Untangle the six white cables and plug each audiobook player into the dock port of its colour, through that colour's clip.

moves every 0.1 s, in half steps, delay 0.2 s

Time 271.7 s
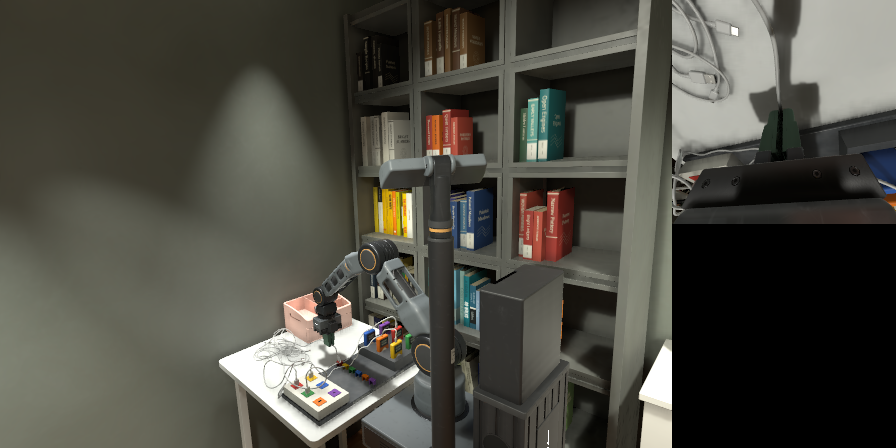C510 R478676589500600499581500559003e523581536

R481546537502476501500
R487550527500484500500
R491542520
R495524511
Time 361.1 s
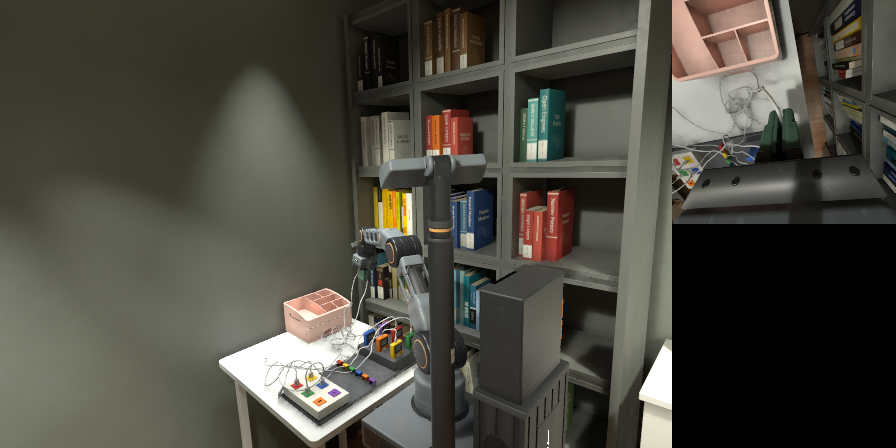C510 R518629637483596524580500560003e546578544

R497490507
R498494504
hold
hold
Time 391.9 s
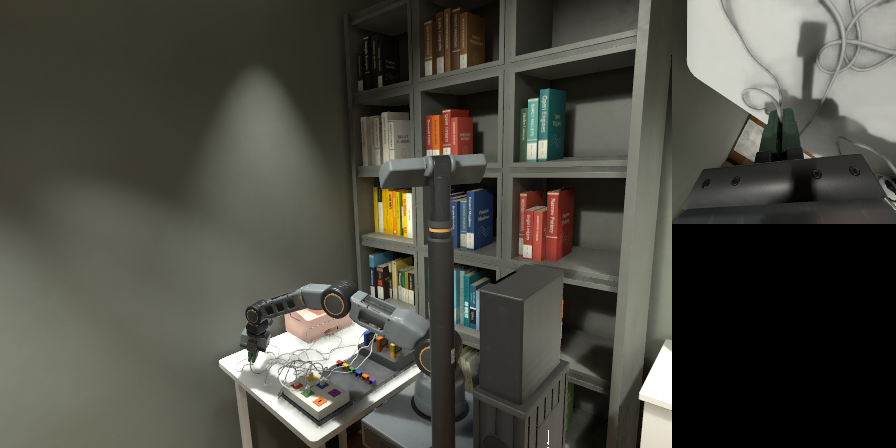C510 R410679571477596513596525485003e494607526

R501534478488538501500
R501522487493524501500
hold
R501500498498502499500
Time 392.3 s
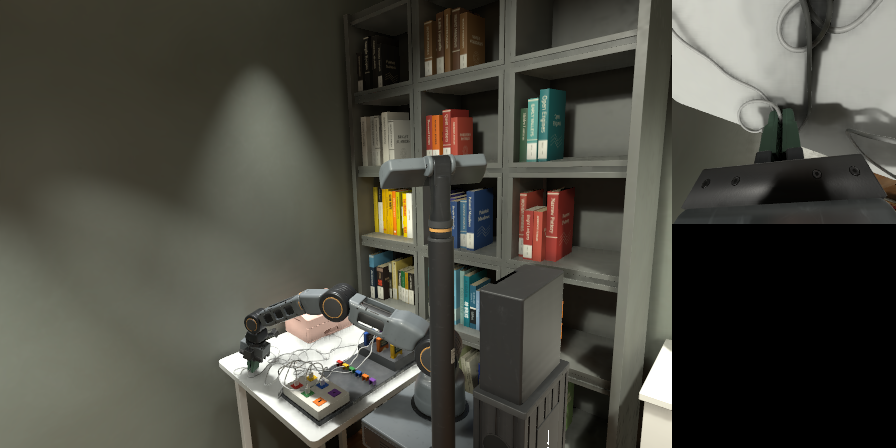C510 R411686566480597510587523457003e493610525

hold
R500500500500500500500
hold
hold
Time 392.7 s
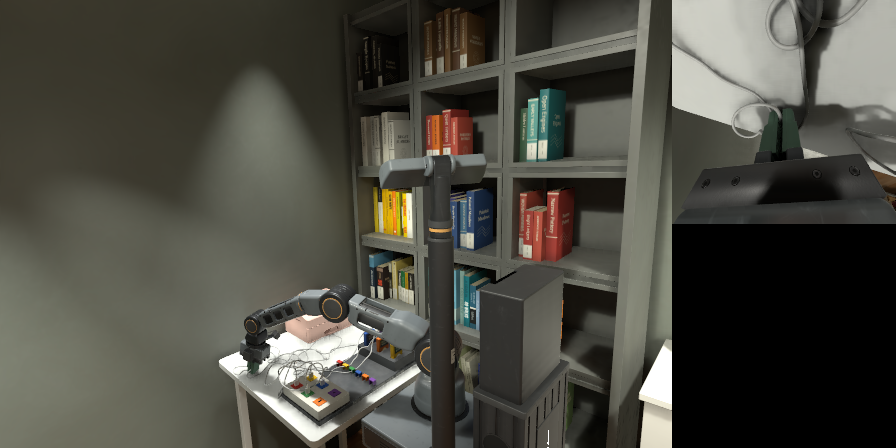C510 R411686566480598510587522455003e493610525

R500500500500500500521
hold
hold
hold
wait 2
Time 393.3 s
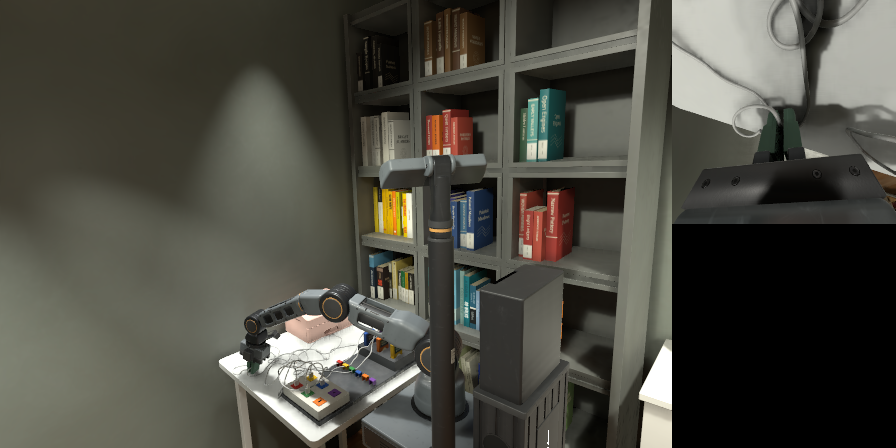C510 R411686566480597510587523456009e493610525

R502496501
R505476498
R509452495
R510436493
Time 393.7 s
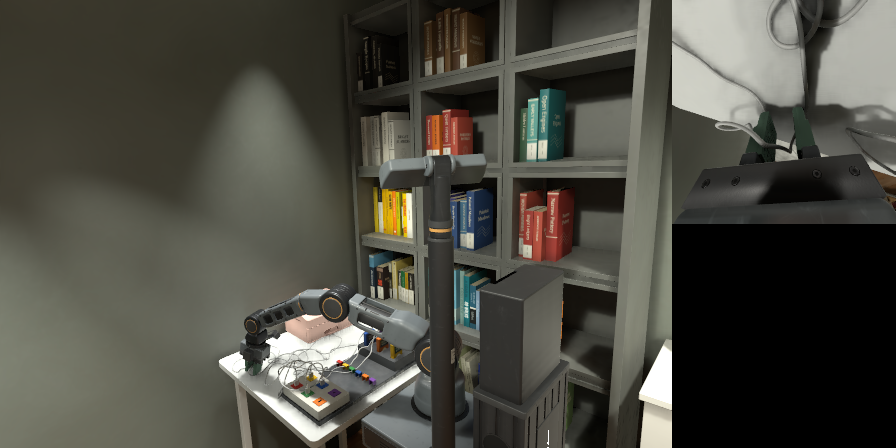C510 R411686566480597510587523456024e493609525

R510430492
R509422491500498500500
R507414490
R505412489
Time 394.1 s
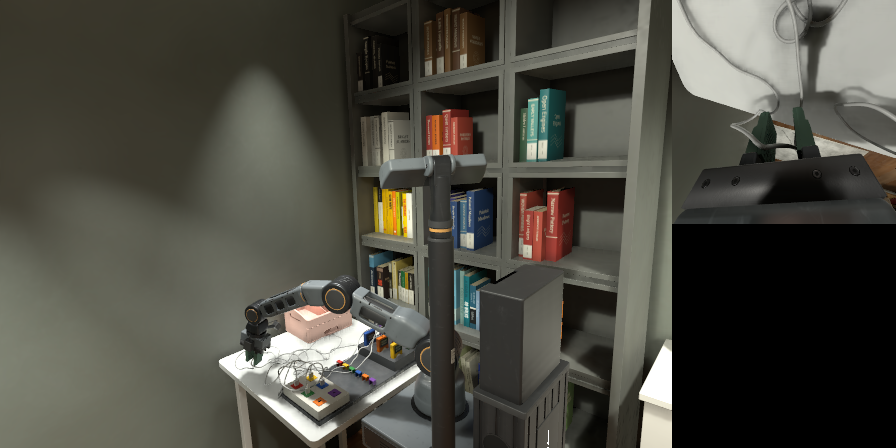C510 R413674565480597510587523456024e496601524

R504418491
R503448495
R501482498
hold
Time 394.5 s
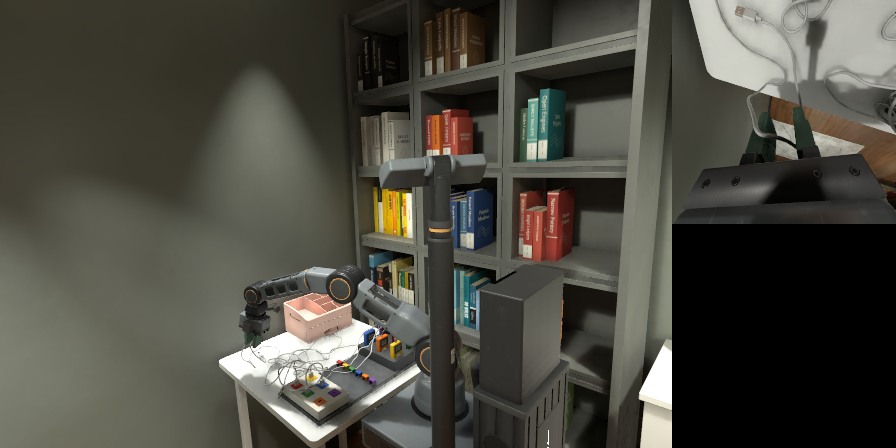C510 R414656563479597510587523456024e499593521

hold
hold
hold
hold
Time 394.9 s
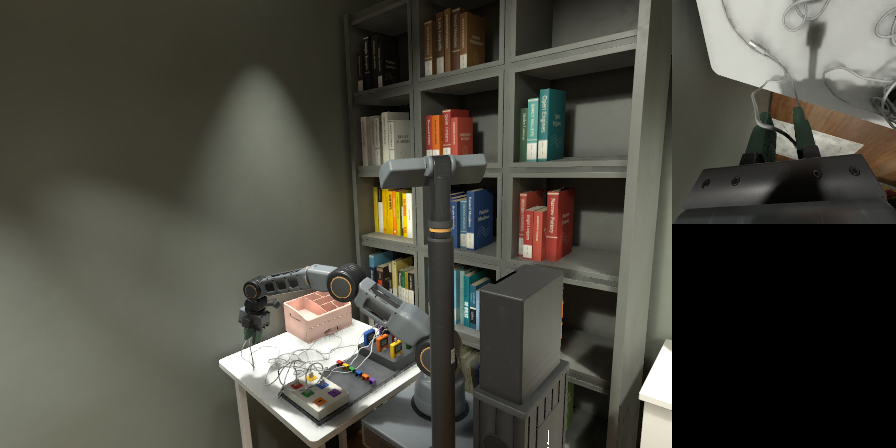C510 R414654562480597510587523456024e500593521

hold
hold
R500500500500498500526
hold
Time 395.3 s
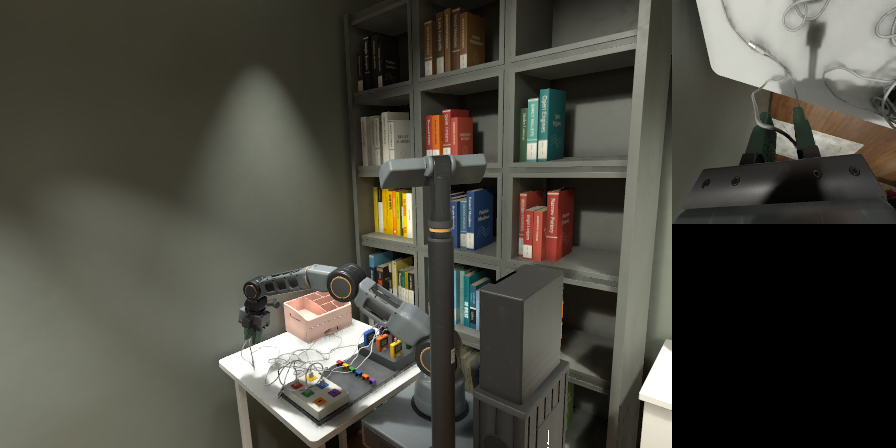C510 R414654563480597510587523456024e500593521

R500500500500500500500
hold
hold
hold
